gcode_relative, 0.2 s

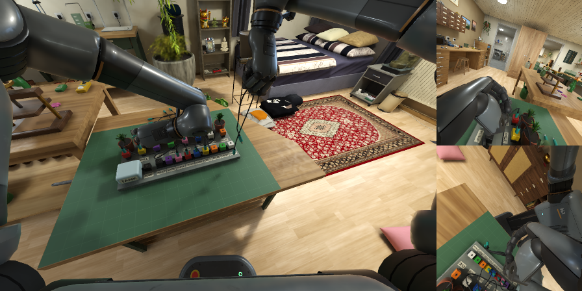R 525 -96 328, 30 36 -88, -88 -26 -41, 0, tips 18 38 108, 24 50 109, 6 45 63, -14 43 56. L 505 244 192, 57 61 -55, 66 -74 -13, 0, tips 13 -52 99, 24 -41 99, 6 -44 68, -13 -41 61. Base. Head -1 47. Camera 130 -2 527, 68 -2 -74, -3 -100 0

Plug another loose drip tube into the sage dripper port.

T1 G91 G1 X6.8 Y-7.3 Z1.5 A0.3 B-0.8 C-2.8 S0.0
T2 M100 (thumb) -6.3 27.9 20.0
T2 M100 (index) 1.2 -24.7 21.5
T2 M100 (middle) 0.0 -0.1 -1.8
